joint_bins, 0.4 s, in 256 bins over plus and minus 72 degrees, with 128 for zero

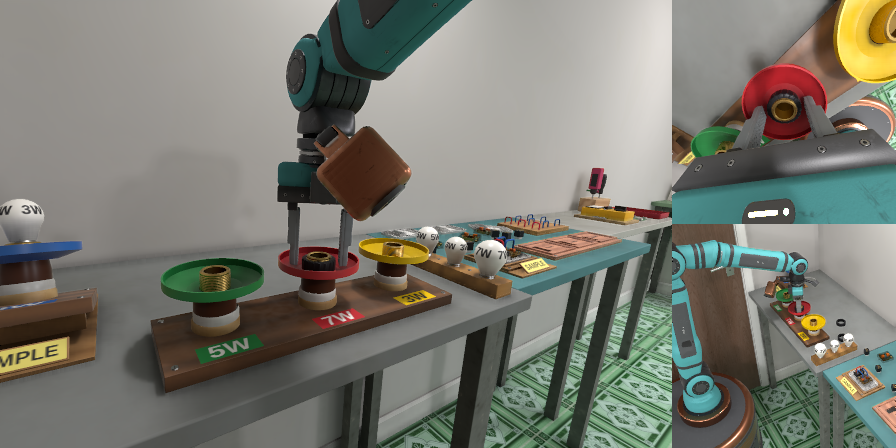R joints -3 -2 115 1 67 -152, 611 34 841, 0 1 -100, -42 -91 -1, 54. Camera 226 237 978, 84 -50 -21, -50 -87 5

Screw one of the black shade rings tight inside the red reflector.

128 128 128 127 128 111 93
